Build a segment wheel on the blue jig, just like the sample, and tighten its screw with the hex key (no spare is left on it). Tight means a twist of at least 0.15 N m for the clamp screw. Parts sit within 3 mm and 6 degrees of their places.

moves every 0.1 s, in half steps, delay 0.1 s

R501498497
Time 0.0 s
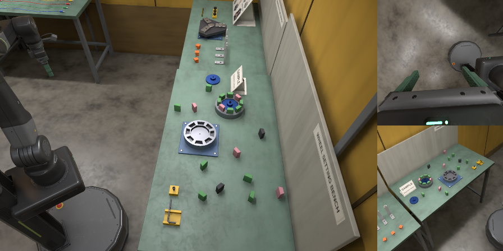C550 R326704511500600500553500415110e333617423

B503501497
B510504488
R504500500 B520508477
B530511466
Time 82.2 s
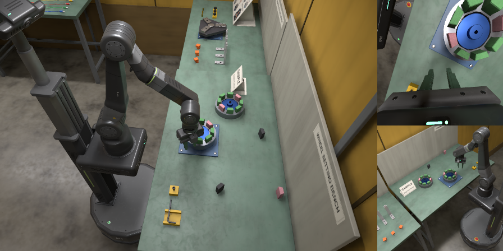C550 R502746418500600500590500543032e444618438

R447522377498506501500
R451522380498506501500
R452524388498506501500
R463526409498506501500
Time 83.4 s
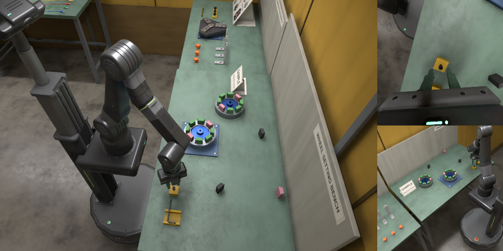C550 R485755377499600500593501537032e449622418

R501534502
R503536501
R501528502
hold
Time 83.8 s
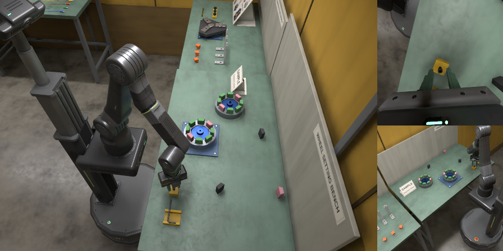C550 R486762377500600500593500536032e454625415

hold
R498498501
R498500501499500498468
hold
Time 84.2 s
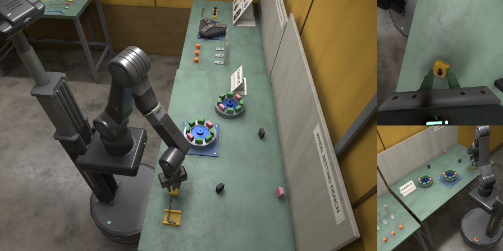C550 R486764377500600500593500537032e456625415

R500498500500500500500
hold
hold
hold
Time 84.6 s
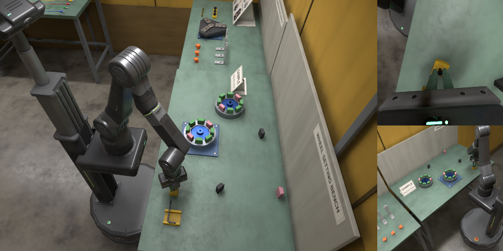C550 R486764377500600500593500537013e456625414

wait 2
R499484503
R500466504500498500500
R504440518500488500500
R514424538500476500500
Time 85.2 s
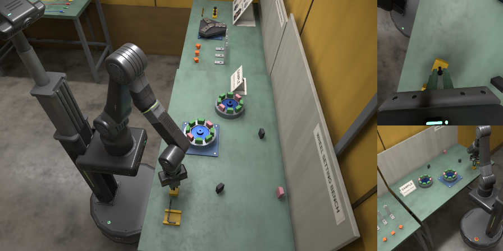C550 R486759378500600500592500538012e453624416

R526430567500460500500
R535448590500450500500
R540466605500450500500
R543476612502454499500
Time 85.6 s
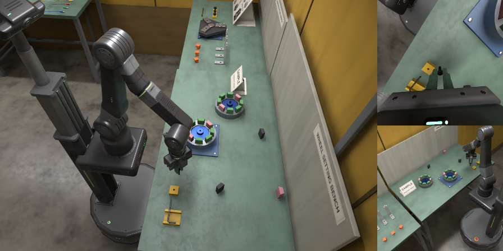C550 R492745393500600499577500564012e442618428

R547480615503456501500
R547480615503456501500
R547480615502456499500
R547480615502454499500
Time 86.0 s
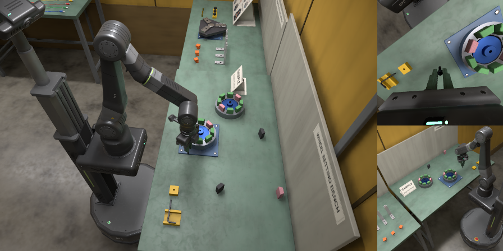C550 R502741418500600499551501586012e440617437

R547484615503452501500
R546490613503452501500
R541504602502454499500
R533518586502456499500
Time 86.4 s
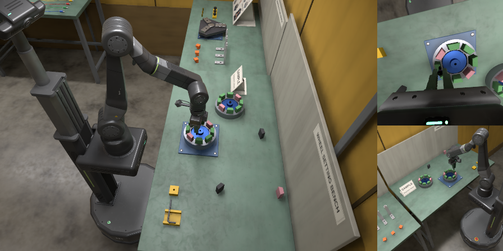C550 R513738442500600499518501598012e442618445

R522528554502468499500
R511530523502480499500
R503520505
R498506501
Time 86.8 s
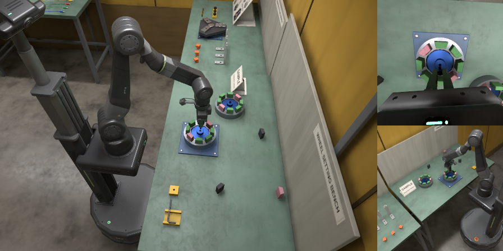C550 R517743452500600500497500600012e449620450

R498498501500500500500
hold
R499500498
R496506497
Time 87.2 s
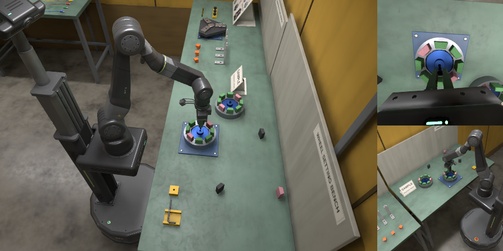C550 R517743452500600500497500600012e450621450

R495514498
R497516499
R499516498
R499520498
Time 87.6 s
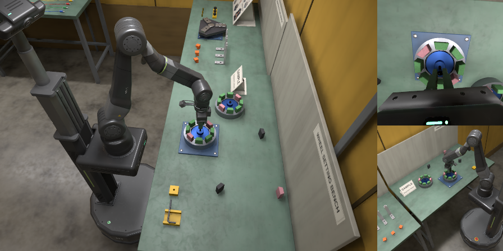C550 R517746452500600500497500600012e451621451

R499524498
R499522498
R499518498
R497516499
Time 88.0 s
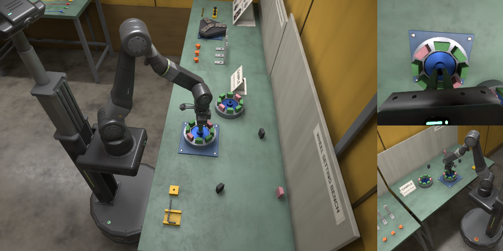C550 R517751452500600500497500600012e455623451

R498512501
R500506500
hold
hold
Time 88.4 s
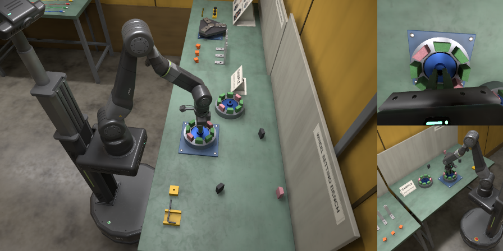C550 R517753452500600500497500600012e457624452

R500502500500546500500
R500502500500592500500
R500502500500610500500
R500502500500612500500
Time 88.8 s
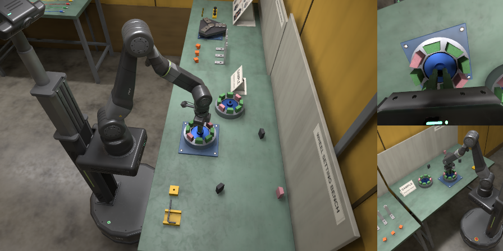C550 R517753452500600500539500592012e457624452

R500502500500612500500
R500502500500612500500
R500502500500614500500
R501502502502614499500
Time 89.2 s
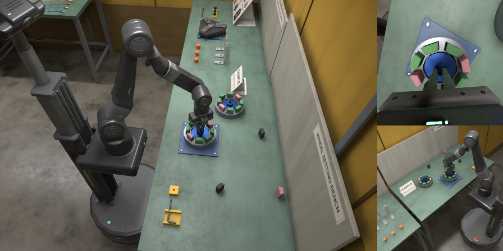C550 R517753452500600500595500533012e457624452

R501502502502612499500
R501502502500612500500
R501502502500612500500
R501502502502612499500
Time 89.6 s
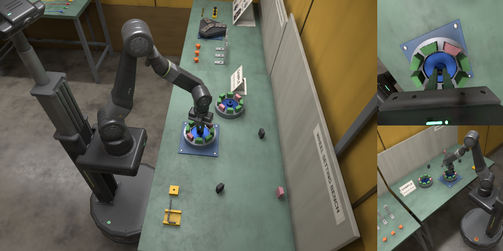C550 R516753452500600500587500451012e457624452

R501502502502612499500
R503502501502612499500
R503502501500612500500
R503502501500614500500
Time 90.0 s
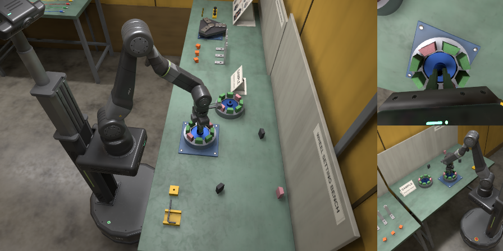C550 R516753452500600500523500403012e457624452

R503502501502614499500
R502502499502612499500
R502502499502612499500
R502502499499612498500
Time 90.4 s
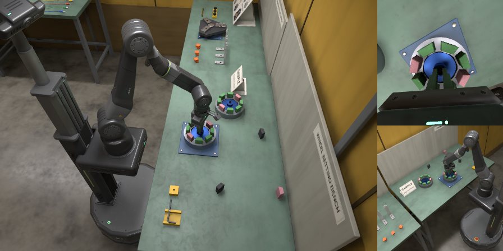C550 R516753452500600500443500418012e457624452

R502500499499612498500
R502500499502612499500
R502500499502612499500
R502500499500612500500
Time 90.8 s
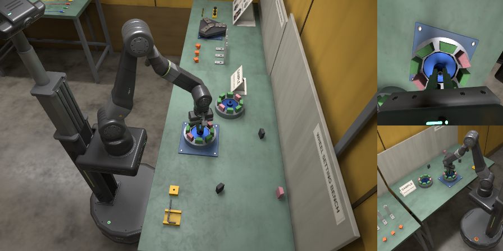C550 R516753452500600500401500488012e457624452

R502500499500612500500
R500500500499614498500
R500500500499614498500
R500500500500604500500
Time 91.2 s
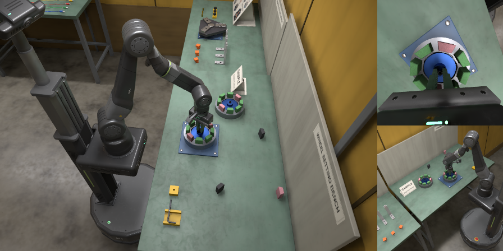C550 R517754452500600500425500566012e457624452

R500500500502564499500
R500500500502524499500
R500500500500504500500
hold
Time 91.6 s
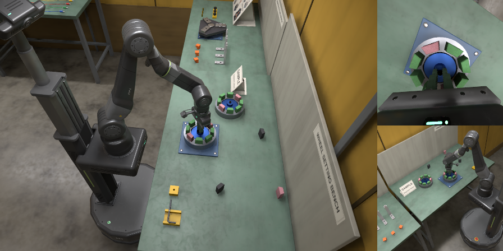C550 R517754452500600500456500590012e457624452

hold
R500500500500498500510
R500500500500500500508
hold
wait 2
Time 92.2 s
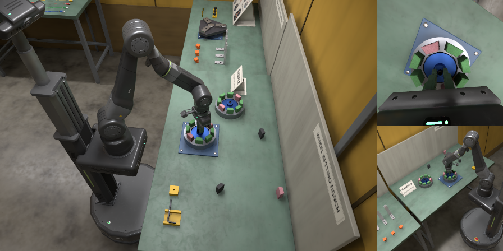C550 R517754452500600500457500590022e457624452

hold
R497500499500492500500
R497500499500452500500
R497498499500410500500
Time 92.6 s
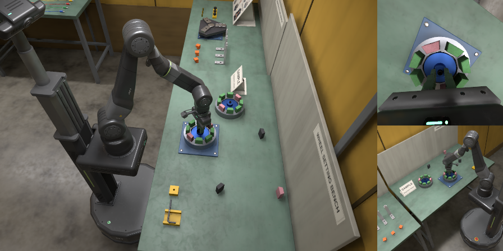C550 R517754452500600500450500587020e458624452

R499498498500392500500
R499498498500390500500
R499500498500390500500
R497500499502388499500
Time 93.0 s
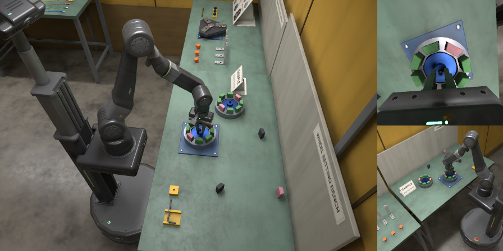C550 R517754452500600500403500525020e458624452

R498498501500388500500
R498498501499390498500
R498500501500390500500
R499500498500388500500
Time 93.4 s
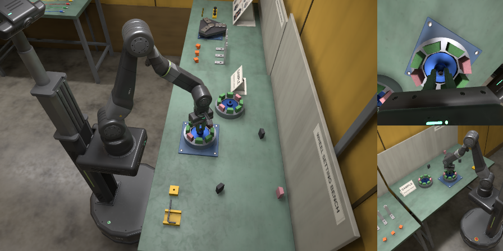C550 R517754452501600500416501445020e457624452

R499498498500388500500
R497498499500390500500
R497498499500390500500
R499500498500388500500
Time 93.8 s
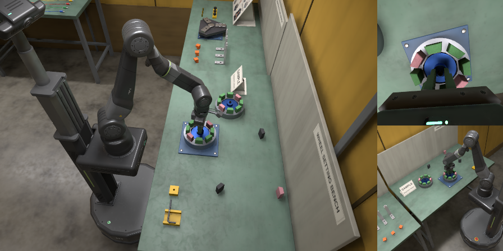C550 R517754452501600500475500403020e457624452

R500500500500388500500
R498500501499388498500
R497498499499388498500
R497498499500390500500
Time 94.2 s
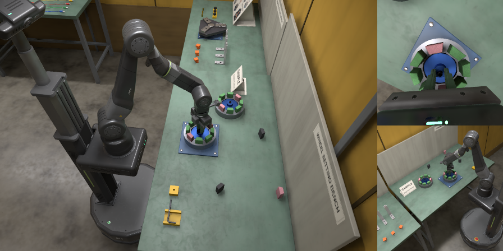C550 R517754452501600501564500423020e457624452

R499498498500390500500
R499500498500388500500
R497498499499388498500
R498498501499390498500
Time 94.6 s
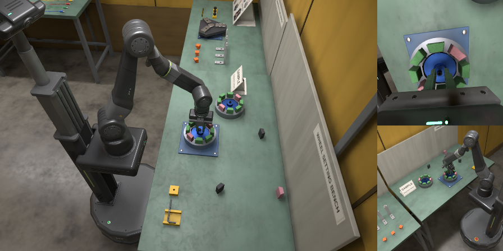C550 R517754452500600501600500496020e458624452

R498498501500390500500
R499500498500388500500
R499500498499388498500
R497500499499390498500
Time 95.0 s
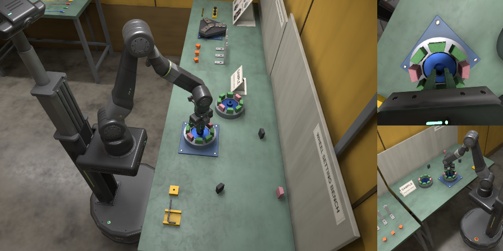C550 R517754452500600501570500571020e458624452

R497498499500390500500
R497498499500396500500
R498500501500434500500
R498500501
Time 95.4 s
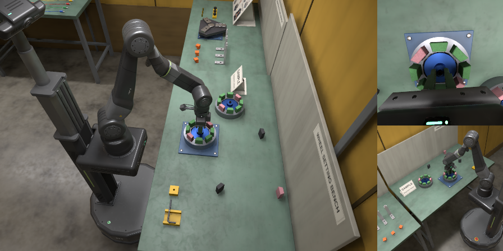C550 R517754452500600500501500600020e457624452

hold
R499498498500500500490
hold
hold
hold
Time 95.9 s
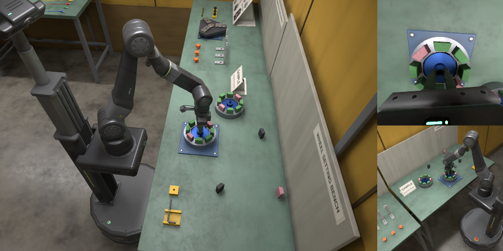C550 R517754452500600500496500600015e458624452

R497498499499508498500
R497498499500546500500
R498498501500588500500
R498498501500608500500
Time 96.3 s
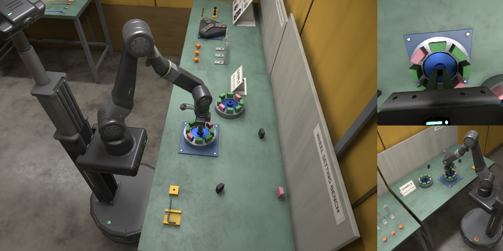C550 R517754452500600500520500598012e457624452

R498498501502612499500
R498498501502612499500
R498498501500612500500
R499498503500610500500
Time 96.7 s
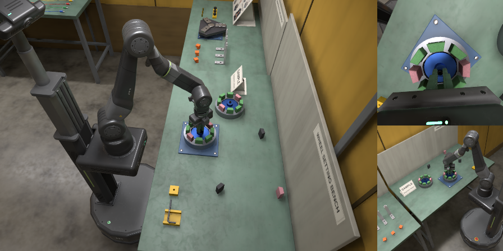C550 R517754451500600500586500551012e457624452

R499498503500610500500
R501498502502612499500
R501498502502612499500
R501498502502612499500
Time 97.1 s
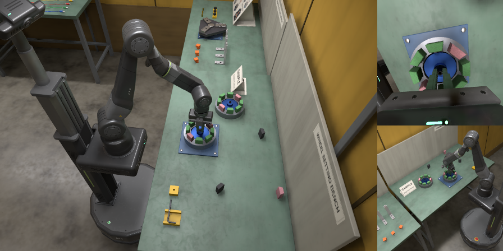C550 R516754451500600500595500470012e457624452

R501498502502610499500
R501498502502610499500
R503498501500612500500
R503498501500612500500
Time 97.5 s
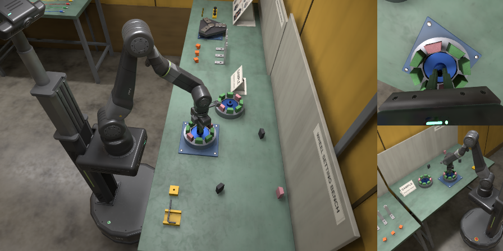C550 R516754452500600500542500409013e457624452

R500498500502612499500
R500498500501612497500
R500498500500610500500
R500498500500610500500
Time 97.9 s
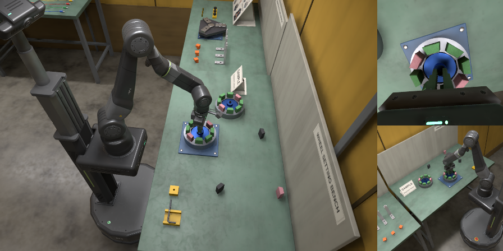C550 R517754452500600500460500408013e457624452

R500498500502612499500
R500498500501612497500
R500498500500612500500
R500498500500610500500
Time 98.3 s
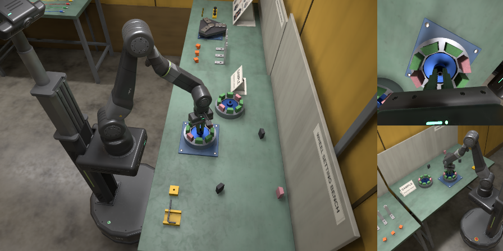C550 R517754452500600500405500468013e457624452

R500498500502610499500
R501498502501612497500
R501498502500612500500
R501498502500610500500
